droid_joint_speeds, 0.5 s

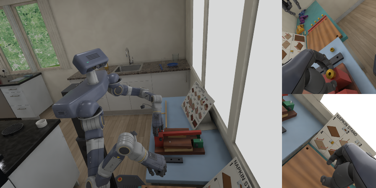R joints 73 45 -41 115 55 -105 -6, 414 -359 242, 0 0 -100, 99 17 0, 18, tips 15 24 125, 16 69 125, 7 44 74, -10 40 66, -22 39 59. L joints 45 61 -86 107 82 -69 -32, 380 36 141, 0 1 -100, -2 100 1, 26, tips 15 -27 124, 24 -68 125, 6 -68 126, -10 -40 63, -22 -40 57. Torso joints 659. Base. Camera 487 -846 887, -18 88 -43, 98 13 -13

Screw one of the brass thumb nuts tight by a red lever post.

[0.00, 0.00, 0.00, 0.00, 0.00, 0.00, 0.00, 0.82, 0.000, 0.000, 0.000, 0.000, 0.000, 0.000, 0.000, 0.000, 0.000, 0.000, 0.000, 0.000, 0.000, 0.000, 0.000, -0.11, -0.55, -0.10, 0.57, -1.86, -0.61, 2.36, 0.77, -0.001, -0.008, 0.000, 0.000, -0.002, 0.000, 0.000, 0.000, 0.000, 0.000, 0.000, 0.004, 0.002, 0.002, 0.006, 0.000, 0.000, 0.000, 0.000]
